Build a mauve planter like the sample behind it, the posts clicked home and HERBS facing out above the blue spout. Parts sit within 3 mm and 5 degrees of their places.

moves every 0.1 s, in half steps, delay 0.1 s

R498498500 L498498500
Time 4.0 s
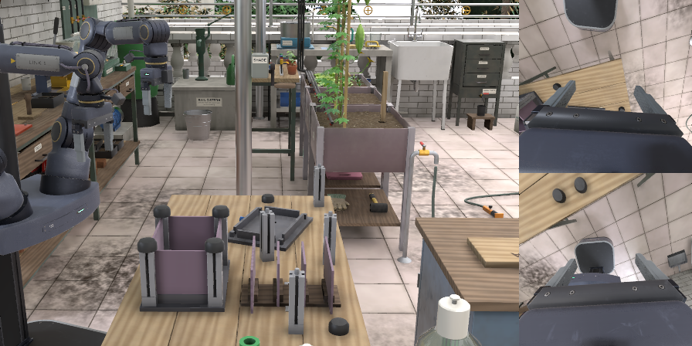C517 R390614644500600500463500407110e312548639 L420599719500600500537500593110e364547774

R498494500 L498494500
R498484500e502486500 L498484500e500486500
R498470502e500470500 L498470500e500470500
R498456502e500458500 L498456500e500458500
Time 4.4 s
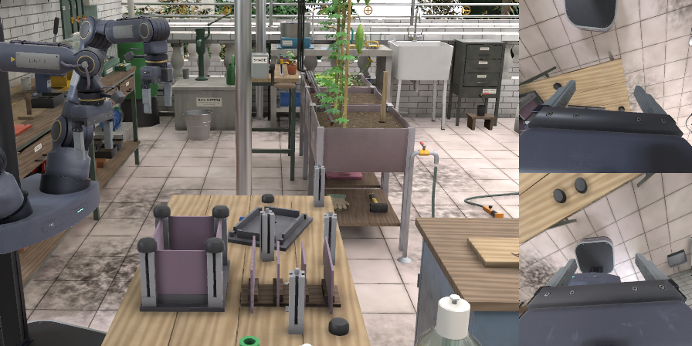C517 R390610644500600500463500407110e312545639 L420596719500600500537500593110e364544774

R498448500e500456500 L496448503e500456500
R498446500e500454500 L498446500e500454500
R498450500e500454500 L498450500e500456500
R498454500e500456500 L498454500e502456498
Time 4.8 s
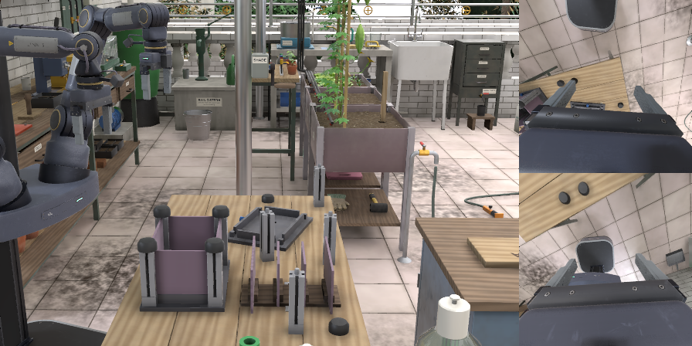C517 R390600644500600500463500407110e312536639 L420586719500600500537500593110e365535774

R498456500e500458500 L498456502e500458500
R498456500e500458500 L498456500e500458500
R498458500e500458500 L498458500e500456500
R498458500e502458500 L498458500e500456500
